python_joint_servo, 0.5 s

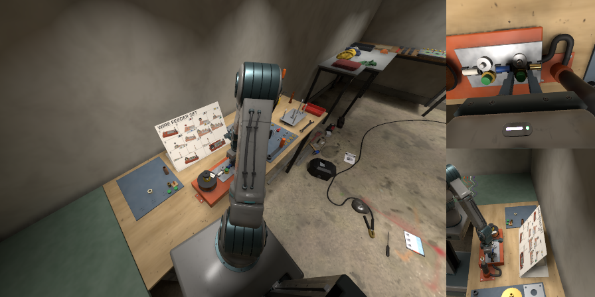R joints 40 32 6 124 -7 25 -39, 398 -237 81, 0 0 -100, 19 -98 0, 28. Torso joints 595. Base. Camera -9 107 766, 57 -36 -73, -54 -84 0
arm.servo_j([0.695, 0.559, 0.099, 2.159, -0.130, 0.429, -0.685])
arm.gripper.move(0.028)
torso.move(0.595)
base.move(0.000, 0.000, 0.000)

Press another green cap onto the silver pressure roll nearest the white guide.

arm.servo_j([0.690, 0.509, 0.107, 2.166, -0.118, 0.471, -0.675])
